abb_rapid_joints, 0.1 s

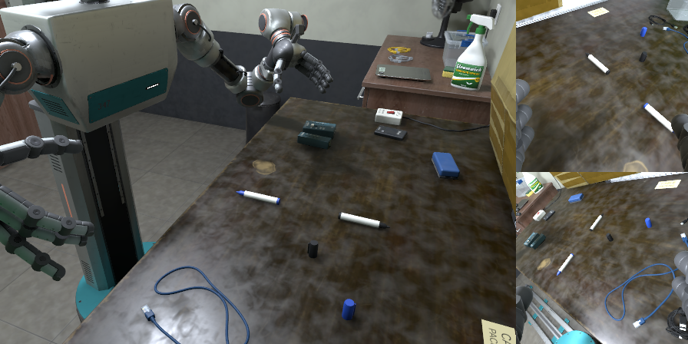R joints 10 65 19 96 -60 84 -116, 488 -420 1061, 41 79 -46, 70 -59 -40, 124, tips 0 -72 145, 23 70 147, 0 70 147, -23 102 129. L joints 10 41 23 134 -105 87 -93, 467 286 992, 69 -50 -53, -56 -83 4, 124, tips 0 72 145, 23 -70 147, 0 -70 147, -23 -70 147. Torso joints 593. Base. Camera 909 -650 1340, -45 73 -52, 85 53 1
T_ROB_R: MoveAbsJ [9.6,65.2,18.7,96.5,-60.4,83.7,-115.9], vmax, fine, tool0;
T_ROB_R: g_MoveTo 124.4;
T_ROB_R: Set_thumb [0.0,-72.1,145.4];
T_ROB_R: Set_index [23.0,70.0,147.1];
T_ROB_R: Set_middle [0.0,70.0,147.1];
T_ROB_R: Set_ring [-23.0,102.1,129.0];
T_ROB_L: MoveAbsJ [10.3,41.5,23.0,134.0,-105.5,87.1,-93.0], vmax, fine, tool0;
T_ROB_L: g_MoveTo 124.3;
T_ROB_L: Set_thumb [0.0,72.1,145.3];
T_ROB_L: Set_index [23.0,-69.9,146.9];
T_ROB_L: Set_middle [0.0,-69.9,146.9];
T_ROB_L: Set_ring [-23.0,-69.9,146.9];
Set_torso [592.8];
Set_base [0.0,0.0,0.0];

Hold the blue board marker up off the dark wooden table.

T_ROB_R: MoveAbsJ [11.0,64.0,15.0,98.6,-64.3,78.6,-115.6], vmax, fine, tool0;
T_ROB_R: g_MoveTo 105.3;
T_ROB_R: Set_thumb [0.0,-61.4,144.8];
T_ROB_R: Set_index [23.0,59.4,146.6];
T_ROB_R: Set_middle [0.0,59.4,146.6];
T_ROB_R: Set_ring [-23.0,102.2,128.9];
T_ROB_L: MoveAbsJ [13.9,42.3,17.6,134.2,-107.8,89.1,-87.0], vmax, fine, tool0;
T_ROB_L: g_MoveTo 103.4;
T_ROB_L: Set_thumb [0.0,60.9,145.3];
T_ROB_L: Set_index [23.0,-58.2,146.9];
T_ROB_L: Set_middle [0.0,-58.2,146.9];
T_ROB_L: Set_ring [-23.0,-58.2,146.9];
Set_base [-0.1,-0.2,0.0];
